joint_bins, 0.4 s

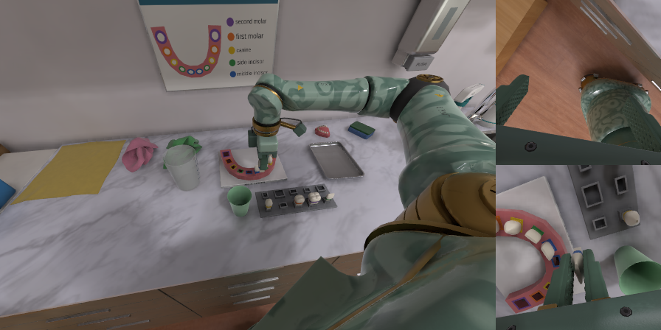R joints 98 69 -90 117 -126 106 -41, 438 -325 122, 0 0 -100, -83 56 0, 13. L joints 62 71 -62 121 109 -107 82, 406 336 56, 0 0 -100, 0 -100 0, 110. Torso joints 270. Base. Head -38 45. Camera 158 -50 507, 56 -43 -71, -61 -79 0

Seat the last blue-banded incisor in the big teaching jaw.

118 99 127 81 127 116 122 18 128 128 128 128 128 128 128 255 128 128 128 128 128 128
